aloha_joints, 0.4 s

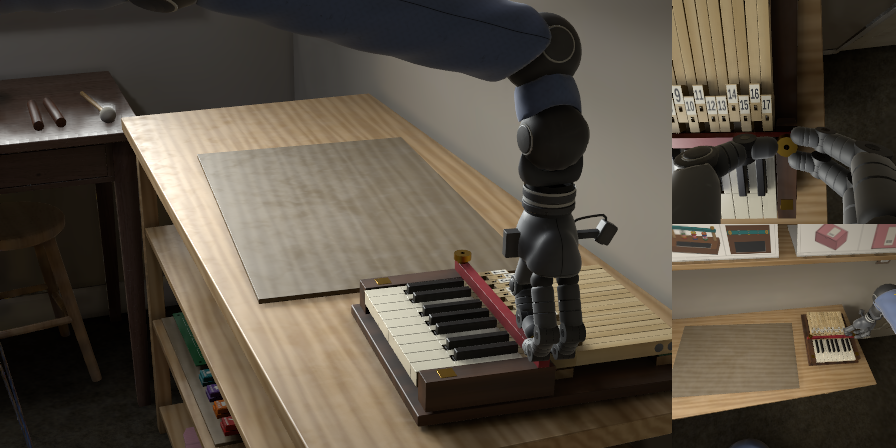R joints 110 57 -138 56 -70 26 -170, 790 -838 77, 0 0 -100, -18 -98 0, 12, tips 0 -18 158, 15 17 159, -15 16 159. Torso joints 679. Base. Camera 173 -1884 714, 30 88 -37, 94 -33 -1
[1.920, 0.991, -2.401, 0.980, -1.216, 0.447, -2.973, 0.08, 0.000, -0.018, 0.158, 0.015, 0.017, 0.159, -0.015, 0.016, 0.159, 0.679, 0.000, 0.000, 0.000]

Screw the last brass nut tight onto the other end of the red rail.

[1.879, 1.007, -2.305, 0.960, -1.266, 0.400, -2.586, 0.00, 0.000, -0.009, 0.153, 0.015, 0.009, 0.156, -0.015, 0.009, 0.156, 0.679, 0.000, 0.000, 0.000]
